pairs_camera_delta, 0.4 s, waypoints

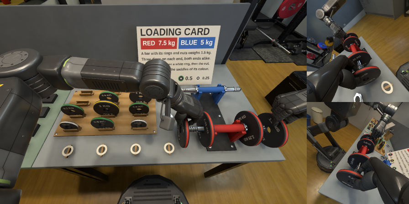R 447 76 442, 1 72 69, -100 2 -1, 1, tips 16 36 124, 16 59 125, 7 45 63, -10 43 56, -22 41 51. L 110 76 436, 0 61 79, -100 3 -2, 1, tips 15 -35 124, 16 -58 125, 7 -45 63, -10 -43 56, -22 -42 51. Base. Head -2 47. Camera 1321, 0 -61 -79

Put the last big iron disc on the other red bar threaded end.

R: position x=-1 y=-3 z=-4 rotation rx=+0.1 ry=+0.0 rz=+0.0 grip=-1 thumb thumb_x=+4 thumb_y=+29 thumb_z=-13 index index_x=+5 index_y=-28 index_z=-14 middle middle_x=+0 middle_y=+0 middle_z=+0 ring ring_x=+0 ring_y=+0 ring_z=+0 little little_x=+1 little_y=-1 little_z=+0 | L: position x=+1 y=-1 z=-3 rotation rx=+0.2 ry=+0.3 rz=-0.2 grip=-1 thumb thumb_x=+4 thumb_y=-29 thumb_z=-14 index index_x=+6 index_y=+30 index_z=-15 middle middle_x=+0 middle_y=+0 middle_z=+0 ring ring_x=+0 ring_y=+0 ring_z=+0 little little_x=+1 little_y=+1 little_z=+1 | base forward=+0 left=+0 turn_left=+0.0
